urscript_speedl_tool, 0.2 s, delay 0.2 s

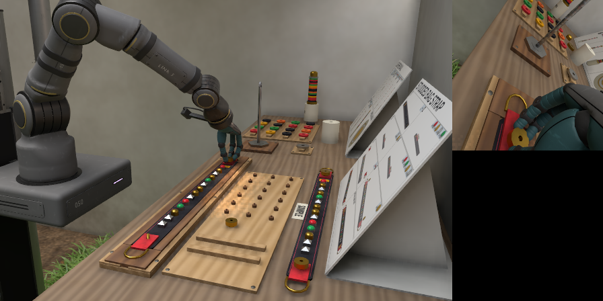R 11 326 1039, -1 100 0, 64 1 77, 15, tips 11 25 104, 20 52 105, 5 52 105. Base. Camera 1140, 0 28 96, 100 -1 0

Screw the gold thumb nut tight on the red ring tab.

speedl(in_tool([0.001, -0.002, 0.002, 0.00, 0.02, 0.88]), a=5)
rq_move(254)
set_thumb([0.000, 0.000, 0.000])
set_index([0.000, 0.000, 0.000])
set_middle([0.000, 0.000, 0.000])
set_base([0.000, 0.000, 0.00])
